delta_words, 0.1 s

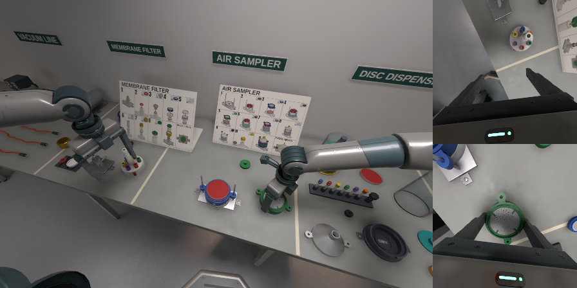R 230 657 308, 0 100 0, 76 0 65, 103. L -352 496 361, 0 100 0, 50 0 87, 120. Base. Camera 674, 0 73 69, 100 0 0

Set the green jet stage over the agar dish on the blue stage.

R up 10 close 13 L right 0 B500500500
